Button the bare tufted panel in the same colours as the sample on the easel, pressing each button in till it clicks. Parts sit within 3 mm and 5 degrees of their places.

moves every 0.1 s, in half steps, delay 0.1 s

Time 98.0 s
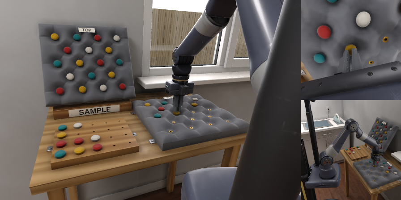C522 R531584431500600500593500538000e549467371

hold
hold
R502506499
R502512499
R502514499
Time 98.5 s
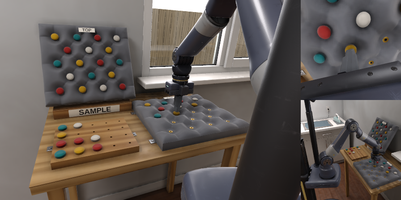C522 R531585431500600500593500538000e549468372

R502512499
R502514499
hold
hold
R502492499
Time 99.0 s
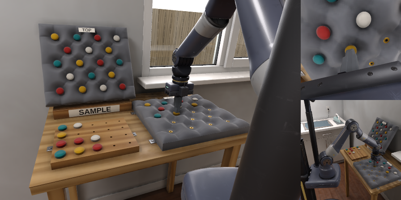C522 R531585431500600500593500538000e549468372

R499474496500500500540
R485466484501500502540
R469474469501500502539
R452482454
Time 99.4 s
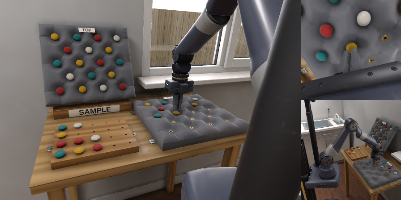C522 R529581429500600500593500538015e548465368

R438488442
R430494435
R428498432
R430500430
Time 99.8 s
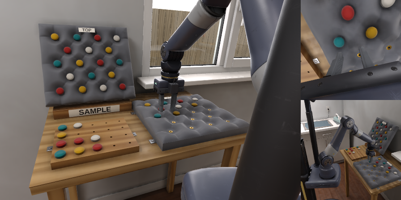C522 R515579416500600500593500537041e542461360

R428498432
R428498432
R427498430
R429498433
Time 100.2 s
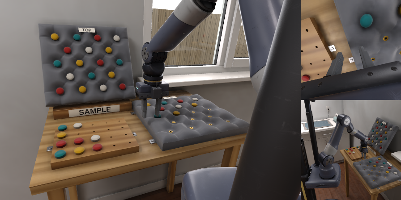C522 R501579403500600500593500538041e536460354

R431500432
R430500430
R427500430
R428500432
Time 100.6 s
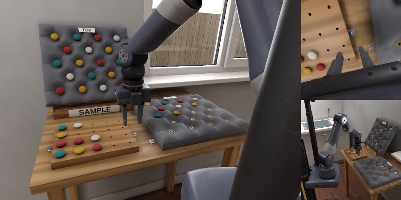C522 R485579388500600501593499537041e529460348

R429504433498500501500
R436512438
R443516445
R459514459
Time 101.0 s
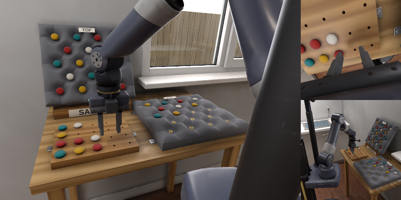C522 R469580374500600500593500537041e521462342

R473508475
R488504487
hold
hold
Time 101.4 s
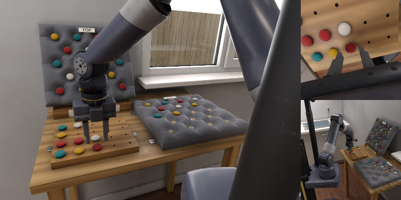C522 R462583368500600500593500537041e516464340

hold
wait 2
R504498502
hold
hold
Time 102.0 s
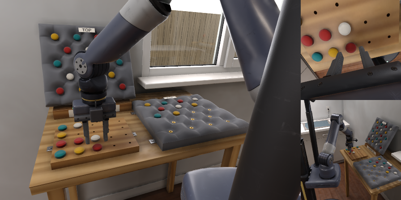C522 R462583368500600500593500537041e516464340

hold
R501512502
R501522502
R503526500
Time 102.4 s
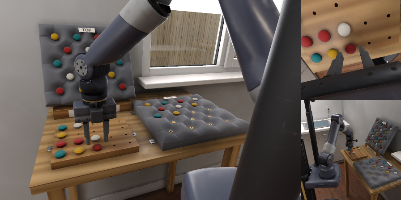C522 R462585368500600500593500537041e515465341

R502524499
R502516499
R500508500
hold
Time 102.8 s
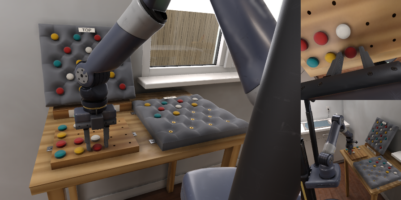C522 R462589368500600500593500537041e513467341

R503500500
R503498500500500500480
hold
hold
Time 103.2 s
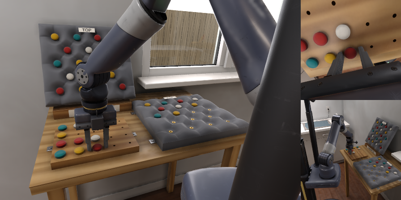C522 R462589368500600500593500537034e513467342

hold
R502496499
R502486499
R502472499
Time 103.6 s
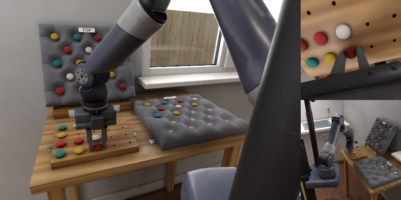C522 R462588368500600500593500537028e513467341

R502454499
R506444501
R521448514
R539460528
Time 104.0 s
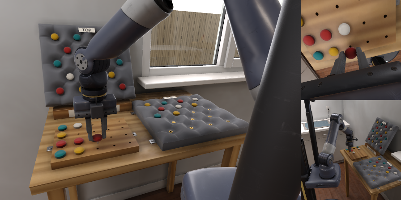C522 R464578369500600500593500537028e519462339

R560474545
R575486559
R585494566
R586498567
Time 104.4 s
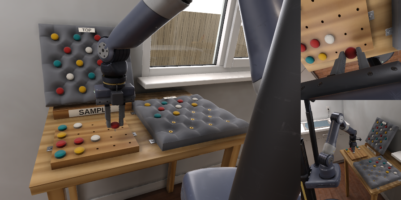C522 R477574379500600500593501537028e526459342

R586498567
R589500568
R586500567
R586498567
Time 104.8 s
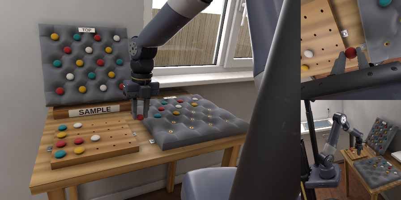C522 R498574396500600499593501537028e537457349

R589498568
R588498566
R588500566502500499500
R586500567
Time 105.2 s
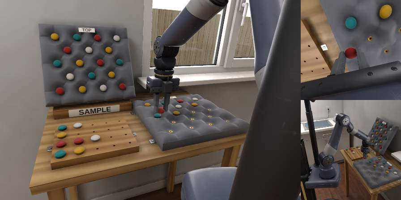C522 R517574411500600500593501538028e545458356

R586500567
R588498569
R588498566
R587498565
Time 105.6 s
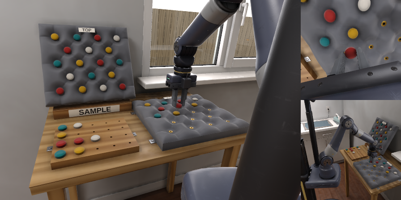C522 R536574426500600499593501537028e553461364

R580498559
R572498556
R553500540
R533500523
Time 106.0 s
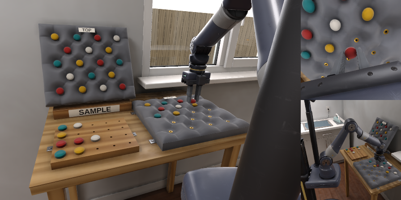C522 R550574437500600499593501537028e558464369

R516498511
hold
hold
hold
hold
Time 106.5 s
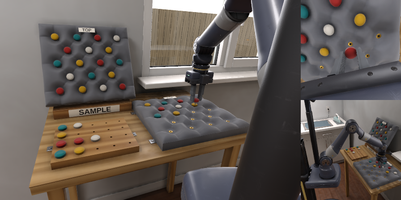C522 R553574439500600500593500537028e560465371

R500498497
R499498496
hold
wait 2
R500522500
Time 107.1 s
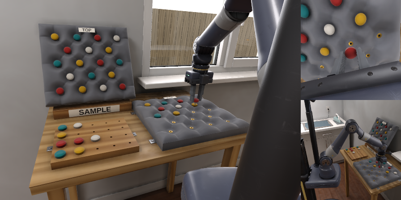C522 R552574439500600500593500537028e560465371

R500544500
R500546500
R502534499
R502522499
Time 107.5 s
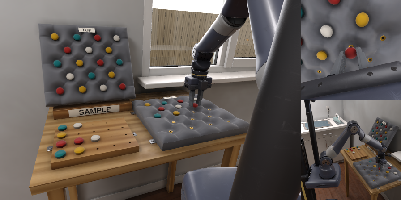C522 R552581439500600500593500537028e559468375

R502514499
hold
hold
hold
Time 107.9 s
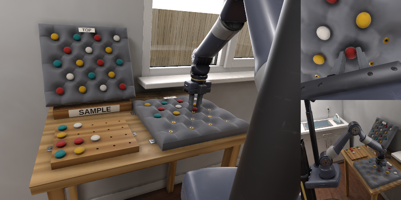C522 R552585439500600500593500537028e559470376

R500498497500500500510
R500500497500500500506
hold
hold
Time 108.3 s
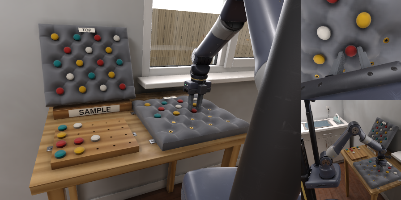C522 R552585439500600500593500537034e559470376

R502498499
R502494499
R502492499500500500466
hold
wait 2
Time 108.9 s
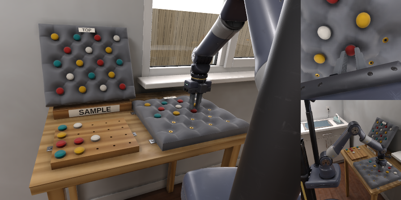C522 R552584439500600500593500538016e559469376

hold
hold
R500502497
R500510497
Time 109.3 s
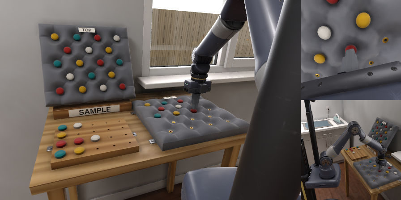C522 R552584439500600500593500537000e559470376

R500514497
R502512499
R502512499
hold
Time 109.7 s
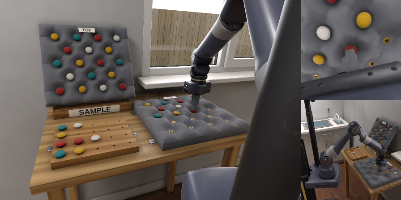C522 R552585439500600500593500538000e559470377

hold
R502492499
R498474497500500500540
R480466490503500500540
R458472481501500502540
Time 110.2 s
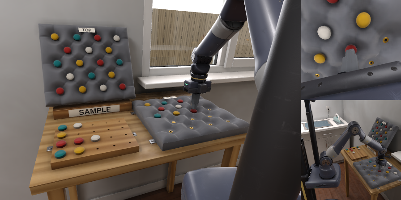C522 R552583439500600499593500537000e559469375

R433482475500500500535
R414490470
R402494464
R401498462
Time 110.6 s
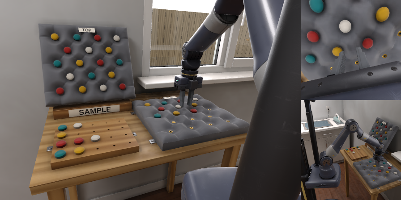C522 R538579435500600500593500538033e553466371

R399498463
R398498462
R398498462
R399500463
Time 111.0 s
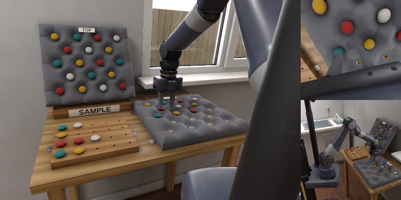C522 R516579427501600500593499537041e542466367

R402500464
R401498462
R399498463
R399498463
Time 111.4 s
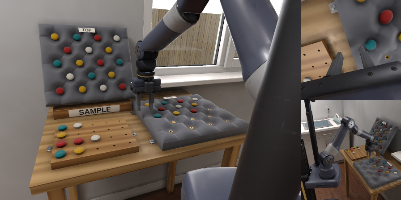C522 R491579418501600500593499538041e529469363

R399498463
R401498462
R402498464
R401498462498500501500
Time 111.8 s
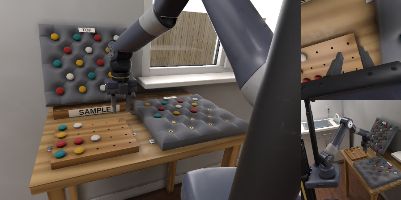C522 R469579410501600500593499537041e517474360

R401498462
R402498464
R403502465
R402506464
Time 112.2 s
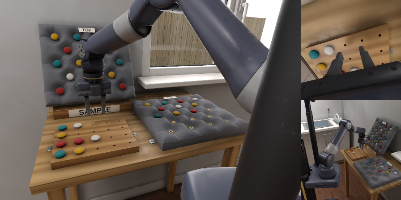C522 R447579403501600500593499537041e506483357

R409510466
R419514469
R441514479
R463510485
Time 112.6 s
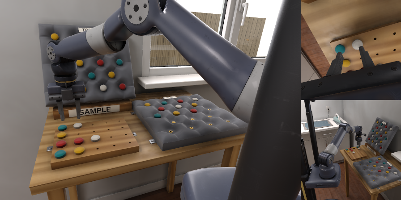C522 R427582396501600500593499537041e495496355

R485504494
hold
hold
hold
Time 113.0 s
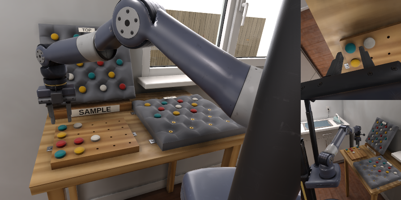C522 R424583395501600500593499537041e494498355

R502498499
hold
hold
R503498500
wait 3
R502508499
R502520499
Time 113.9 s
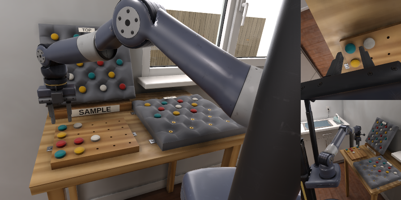C522 R424583395500600500593500537041e494498355

R502526499
R502524499
R502516499
R502508499
